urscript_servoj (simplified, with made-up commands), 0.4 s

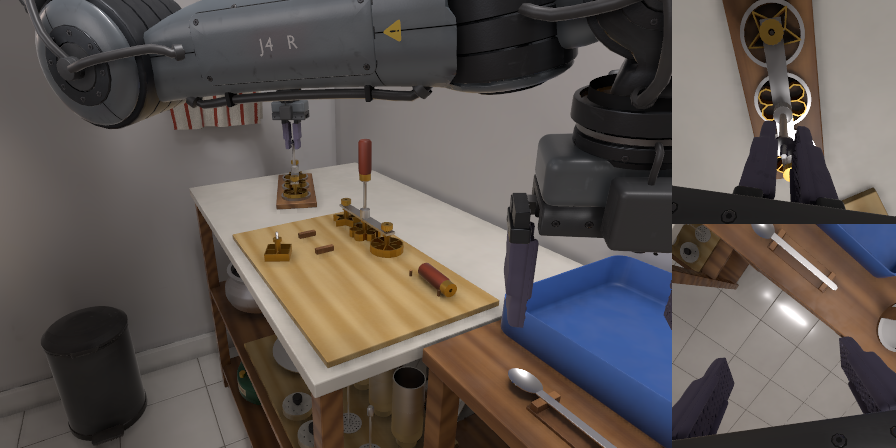R joints 20 1 21 82 15 -99 72, 529 -377 237, 9 13 -99, 96 -28 5, 94. L joints 13 85 -68 83 -34 -1 -17, 231 627 145, 2 2 -100, 97 -24 1, 17. Torso joints 657. Base. Camera 347 -641 417, 0 92 -38, 100 -1 -3
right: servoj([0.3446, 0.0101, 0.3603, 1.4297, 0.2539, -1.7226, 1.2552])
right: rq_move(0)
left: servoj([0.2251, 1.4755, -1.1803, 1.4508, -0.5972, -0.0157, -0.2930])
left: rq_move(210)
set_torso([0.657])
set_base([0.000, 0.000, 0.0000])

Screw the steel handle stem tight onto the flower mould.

right: servoj([0.3442, 0.0109, 0.3604, 1.4310, 0.2539, -1.7240, 1.2550])
left: servoj([0.2519, 1.4717, -1.2168, 1.4494, -0.5874, -0.0198, -1.1355])
left: rq_move(255)
set_base([0.000, 0.000, 0.0001])
